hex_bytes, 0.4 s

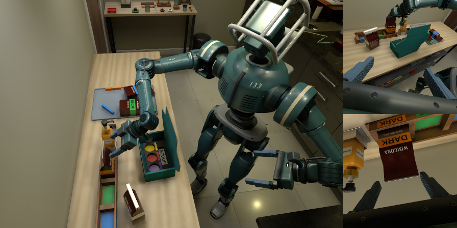R -211 782 564, -74 66 -10, 15 2 -99, 86. L 307 646 395, -77 51 39, 45 0 89, 110. Base. Camera 997, 3 72 70, 100 -5 0

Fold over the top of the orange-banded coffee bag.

8017FF7FF80080080044C800800800800800800000800800800
